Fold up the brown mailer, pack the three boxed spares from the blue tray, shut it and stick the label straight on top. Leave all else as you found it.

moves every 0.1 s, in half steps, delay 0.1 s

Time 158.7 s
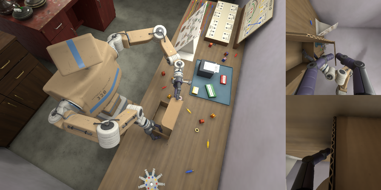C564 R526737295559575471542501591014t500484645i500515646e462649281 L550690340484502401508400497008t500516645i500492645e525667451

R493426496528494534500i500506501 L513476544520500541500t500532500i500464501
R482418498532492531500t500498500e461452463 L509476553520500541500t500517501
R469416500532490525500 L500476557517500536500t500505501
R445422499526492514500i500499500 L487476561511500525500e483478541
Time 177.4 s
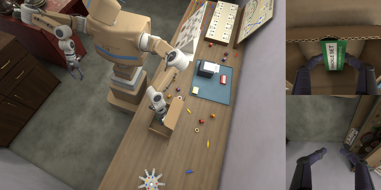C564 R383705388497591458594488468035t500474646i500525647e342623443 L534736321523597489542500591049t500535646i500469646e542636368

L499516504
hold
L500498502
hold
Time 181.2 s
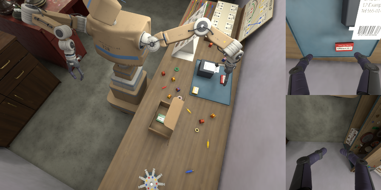C564 R383705388497591458594488468035t500474646i500525647e342624443 L650718395523597492529501596114t500566646i500435646e584639426

L534540534
L515546524501498496500
L503546517
L498538512
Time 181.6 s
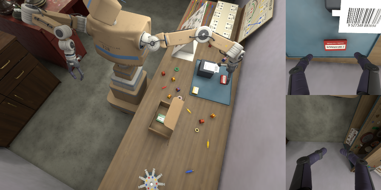C564 R383705388497591458594488468035t500474646i500525647e342624443 L658727401524597493527500596114t500566646i500435646e587648424

L496526509
L497512505
hold
hold
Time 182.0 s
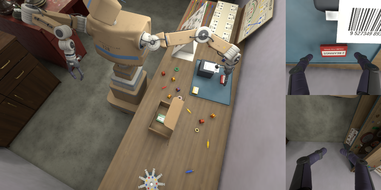C564 R383705388497591458594488468035t500474646i500525647e342624443 L657734403525597493527500596114t500566646i500435646e588650427

hold
L499500504500502500500t500489500i500512500
L499506506500506500500
L499514506500508500500t500490500i500512500
L496516507500506500500t500495500i500512500
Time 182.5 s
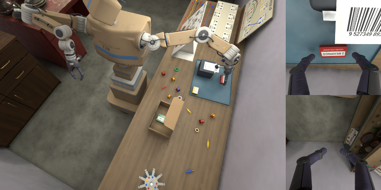C564 R383705388497591458594488468035t500474646i500525647e342624443 L657735403525597493528500596097t500557646i500443647e588651427

L497516504500504500500t500496500i500512500
L499512504t500495500i500505500
L500506502t500493500i500499500
Lt500492500
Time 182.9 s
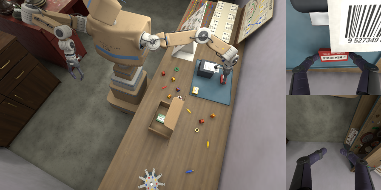C564 R383705388497591458594488468035t500474646i500525647e342624443 L657738404524597492531500595080t500551646i500455646e589653428

L498498502t500502500i500504500
Lt500499500i500513500
Lt500495500i500520499
Lt500491499i500518498
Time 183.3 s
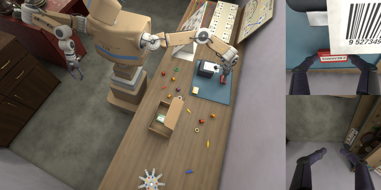C564 R383705388497591458594488468035t500474646i500525647e342624443 L657739404524597492531500595077t500549646i500455647e589653427

Lt500486499i500518498
Lt500485499
hold
Lt500487500
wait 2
L498488502
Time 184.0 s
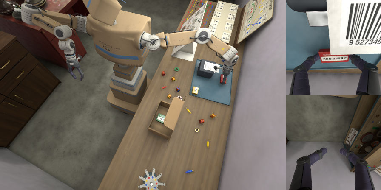C564 R383705388497591458594488468035t500474646i500525647e342624443 L657739404524597492531500595075t500549646i500458647e589653428

L496478499
L492462488
L485450476
L467444460
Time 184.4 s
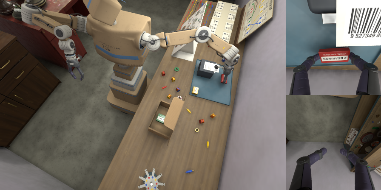C564 R383705388497591458594488468035t500474646i500525647e342624443 L656734402524597492531500595075t500549646i500458647e588651427

L448446446498502500500
L429452438500504500500
L415460437
L403470445501504504500
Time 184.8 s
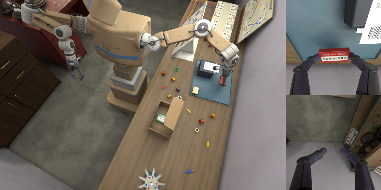C564 R383705388497591458594488468035t500474646i500525647e342624443 L645724390525597492533499594075t500549646i500458647e585642428

L397478456501504506500
L392482467502504511500
L387486474502504511500
L384490476504504511500
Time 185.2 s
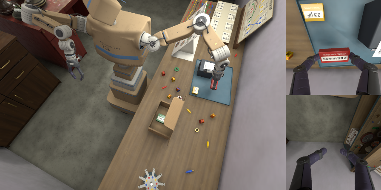C564 R383705388497591458594489468035t500474646i500525647e342623443 L624720381521598493535499594075t500549646i500458647e583636431

L384492476503504513500
L383492475503504513500
L384490480502504511500e489482483
L383490482502504509500e485474476
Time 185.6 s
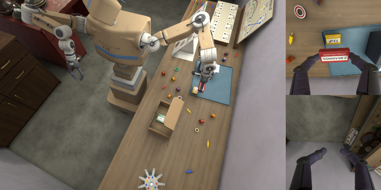C564 R383705388497591458594489468035t500474646i500525647e342623443 L600719376514599495538499593075t500549646i500458647e582634431

L381490483502504509500e490482471
L381490481502504509500e489484465
L382492479502504509500e484480458
L383492474e483484443
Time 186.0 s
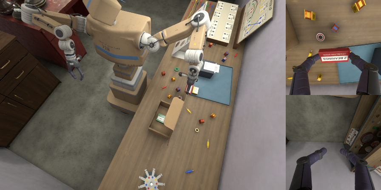C564 R383705388497591458594489468035t500474646i500525647e342623443 L576717372510599496541499591075t500549646i500458647e579629426

L388490466500502502500e482492429
L394492451495502495500e470490408
L402492439492500490500e448480397
L414496425492498488500e428474393
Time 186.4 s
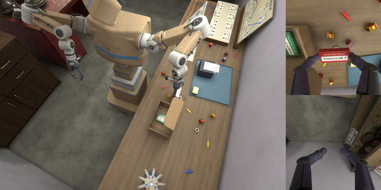C564 R383705388497591458594489468035t500474646i500525647e342623443 L554716363513599495542499591075t500549646i500458647e574625411

L423498417492500488500e416480395
L436502407494500491500e416492405
L449502400493500492500e422508412
L459504395e433522421
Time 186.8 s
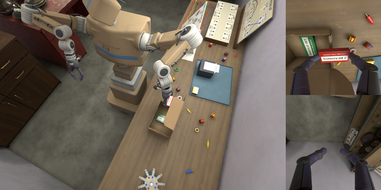C564 R383705388497591458594488468035t500474646i500525647e342623443 L540716345522597491542499591075t500549646i500458647e558621390

L467504401496500499500e443532431
L475514415e453538441
L483526433e461538451
L495544456e482546459
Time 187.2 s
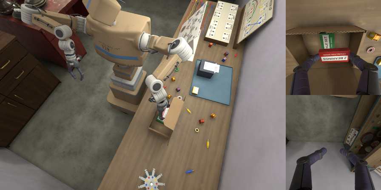C564 R383705388497591458594488468035t500474646i500525647e342623443 L534719326524597490542499591075t500549646i500458647e545626375

L505558477e499550467
L510560492
L507548497
L502530500
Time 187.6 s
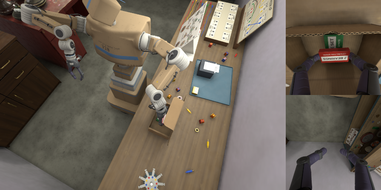C564 R383705388497591458594488468035t500474646i500525647e342623443 L534731321524597490542499591075t500549646i500458647e543635369

L502516502
hold
L499498504
hold
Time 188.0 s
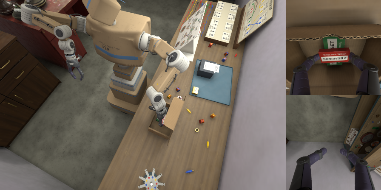C564 R383705388497591458594488468035t500474646i500525647e342623443 L534734321524597489542500591075t500549646i500458647e543638367

hold
Lt500493500i500509499
L500494502t500499500i500500501
L500486502t500502500i500498500
L500478502t500504500i500497500
L497460505t500507500i500492500
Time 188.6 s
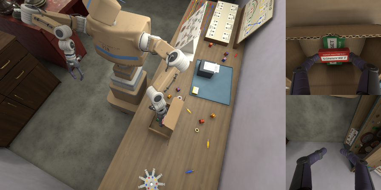C564 R383705388497591458594488468035t500474646i500525647e342623443 L534733321524597489542500591079t500550646i500455647e543638368

L494442509t500505500i500492500
L494430519t500501500
L497428534t500498500
L508444561
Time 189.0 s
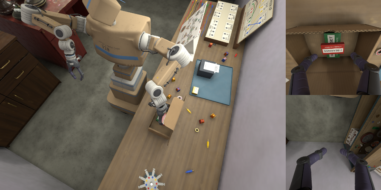C564 R383705388497591458594488468035t500474646i500525647e342623443 L533722323523597489542500591091t500555646i500448647e544632371

L520466588e550470553
L535482607504500503500e561472568
L545488618505500507500e570474584
L559492619506498509500e573480599
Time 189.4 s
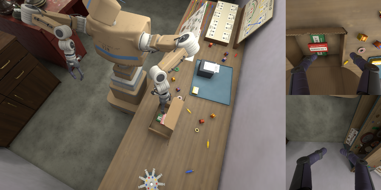C564 R383705388497591458594488468035t500474646i500525647e342623443 L539715341522597489543501591090t500553646i500447647e555626383

L570496613507498514500e573490611
L583498603509496514500e572506617
L595502593509494516500e565520620
L600508578508494510500
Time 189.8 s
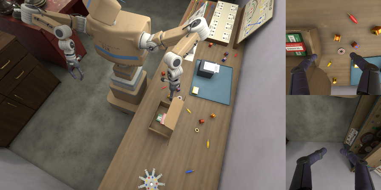C564 R383705388497591458594488468035t500474646i500525647e342623443 L553715363512599493541501591090t500553646i500447647e571624406

L599512566505494503500
L599518555501494496500
L598520547498494491500
L595522542497494487500e509516545
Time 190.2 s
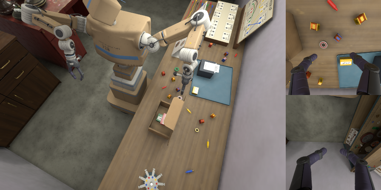C564 R383705388497591458594488468035t500474646i500525647e342624443 L574719375510599495537501593090t500553646i500447647e578628426

L592524540497492487500
L583528532497494487500
L569530523497496487500
L550534513497498487500
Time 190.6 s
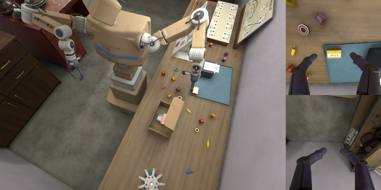C564 R383705388497591458594488468035t500474646i500525647e342624443 L591725382517598493534500594090t500553646i500447647e580631435

L538536506496498489500
L524530501498500491500
L516522499499500494500
L508510502
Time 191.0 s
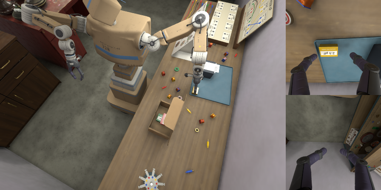C564 R383705388497591458594488468035t500474646i500525647e342624443 L599732382523597492533500594090t500553646i500447647e582635434

hold
L498496502498500500500
hold
L500498502
